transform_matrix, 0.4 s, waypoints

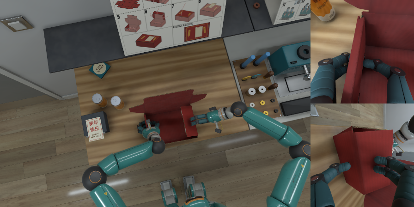R 509 -92 90, -5 79 -61, 8 61 79, 50, tips 0 -34 131, 12 33 132, -12 32 131. L 564 147 9, 56 14 -81, 10 -99 -10, 4, tips 0 9 128, 12 -12 132, -12 -13 129. Base. Camera 449 119 1193, 18 -3 -98, -20 -98 0
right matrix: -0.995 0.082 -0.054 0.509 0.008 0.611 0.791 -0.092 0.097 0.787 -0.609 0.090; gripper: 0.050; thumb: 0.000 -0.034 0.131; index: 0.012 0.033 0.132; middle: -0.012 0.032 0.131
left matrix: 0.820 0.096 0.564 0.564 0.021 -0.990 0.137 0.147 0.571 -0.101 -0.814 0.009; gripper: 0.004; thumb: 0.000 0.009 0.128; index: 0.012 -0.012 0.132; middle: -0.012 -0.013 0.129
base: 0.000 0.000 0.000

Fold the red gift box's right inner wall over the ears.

right matrix: -0.978 0.129 -0.167 0.502 -0.004 0.778 0.629 -0.080 0.211 0.615 -0.760 0.071; middle: -0.012 0.034 0.132
left matrix: 0.818 0.097 0.566 0.564 0.025 -0.991 0.134 0.147 0.574 -0.096 -0.813 0.008; gripper: 0.000; thumb: 0.000 -0.007 0.116; index: 0.012 0.006 0.122; middle: -0.012 0.000 0.122
